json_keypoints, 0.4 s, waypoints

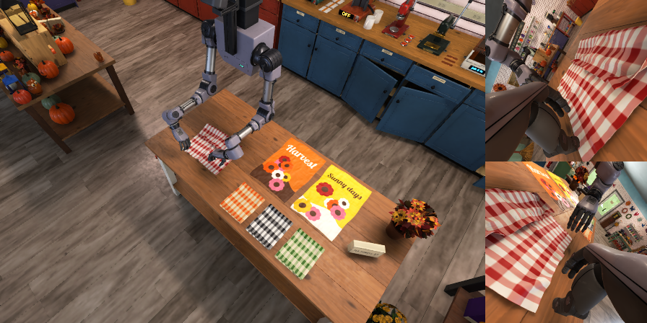R 498 -83 84, 17 1 -98, -6 100 0, 46, tips 15 17 124, 23 77 125, 5 77 125, -13 77 122, -34 78 109. L 437 169 69, 35 -13 -93, 6 99 -11, 45, tips 15 -17 124, 23 -77 125, 5 -77 125, -13 -77 122, -35 -78 109. Base. Camera 1028 939 1494, -41 -38 -83, -68 73 0
{"right": {"points": [477.5, -84.4, 201.7, 500.1, -115.9, 83.5, 496.5, -50.4, 83.6], "thumb": [15.2, 16.7, 124.3], "index": [23.2, 77.3, 125.2], "middle": [5.0, 77.2, 125.3], "ring": [-13.5, 77.4, 121.9], "little": [-34.5, 77.6, 109.1]}, "left": {"points": [394.4, 184.4, 180.0, 438.5, 201.5, 65.0, 434.8, 136.6, 72.5], "thumb": [14.9, -16.8, 124.4], "index": [23.2, -77.1, 125.3], "middle": [5.0, -77.3, 125.1], "ring": [-13.5, -77.2, 121.9], "little": [-34.6, -78.0, 109.5]}, "base": [0.0, 0.0, 0.000]}

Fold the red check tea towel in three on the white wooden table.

{"right": {"points": [477.4, -84.5, 201.8, 500.0, -116.0, 83.5, 496.3, -50.4, 83.6], "thumb": [15.3, 16.7, 124.3], "index": [23.5, 77.0, 125.2], "middle": [5.0, 76.9, 125.2], "ring": [-13.8, 77.4, 121.9], "little": [-34.5, 77.5, 109.1]}, "left": {"points": [463.1, 165.6, 192.0, 482.2, 199.3, 73.8, 485.7, 133.8, 73.9], "thumb": [14.9, -16.9, 124.4], "index": [23.5, -76.8, 125.3], "middle": [5.0, -76.9, 125.1], "ring": [-13.8, -76.9, 121.9], "little": [-34.0, -77.8, 109.4]}, "base": [0.1, 0.1, 0.000]}
